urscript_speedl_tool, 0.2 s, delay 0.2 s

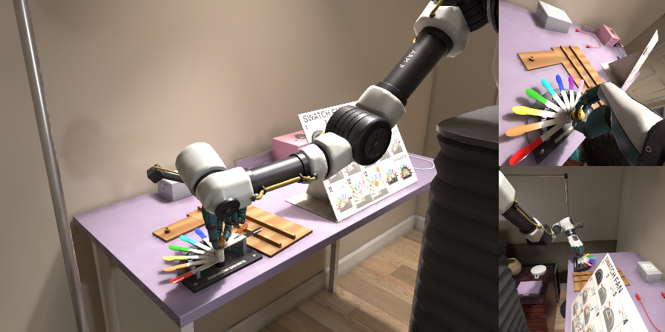R -68 435 753, 0 100 0, 30 0 95, 19, tips 16 29 124, 25 63 125, 7 62 124, -10 43 56, -22 41 51. Base. Camera 508, 0 34 94, 100 1 0

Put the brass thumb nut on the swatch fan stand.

speedl(in_tool([0.000, 0.000, 0.000, 0.01, 0.01, -0.46]), a=5)
rq_move(196)
set_thumb([0.006, -0.051, 0.010])
set_index([0.005, 0.032, 0.007])
set_middle([0.002, 0.025, 0.005])
set_ring([0.000, 0.000, 0.000])
set_little([0.000, 0.000, 0.000])
set_base([0.000, 0.000, 0.00])
